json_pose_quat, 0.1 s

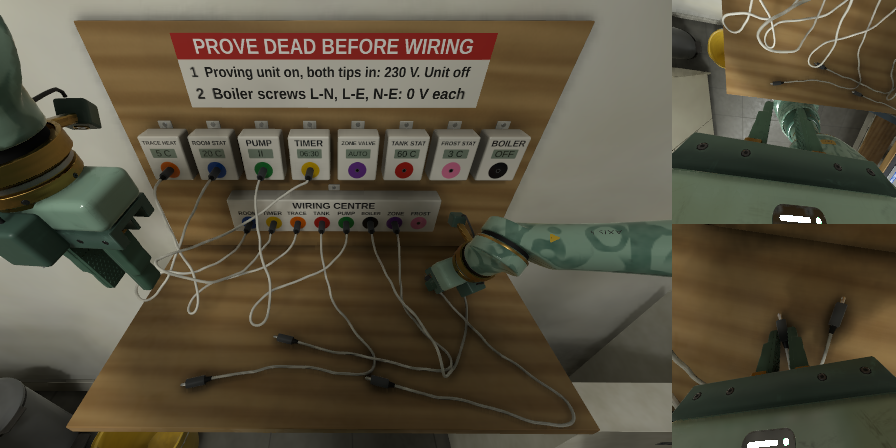R 538 -211 115, 40 18 -90, 40 -92 0, 13. L 345 214 367, 13 -3 -99, -9 -100 2, 30. Base. Head 0 39. Camera 149 0 593, 78 0 -63, 0 -100 0
{"right": {"position": [0.538, -0.211, 0.115], "rotation": [0.047, -0.954, -0.199, -0.218], "gripper": 0.013}, "left": {"position": [0.345, 0.214, 0.367], "rotation": [0.015, 0.997, -0.046, 0.065], "gripper": 0.030}, "base": [0.000, 0.000, 0.000], "head": [-0.001, 0.681]}

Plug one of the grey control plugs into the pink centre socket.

{"right": {"position": [0.538, -0.210, 0.115], "rotation": [0.048, -0.954, -0.200, -0.218], "gripper": 0.000}, "head": [0.001, 0.680]}
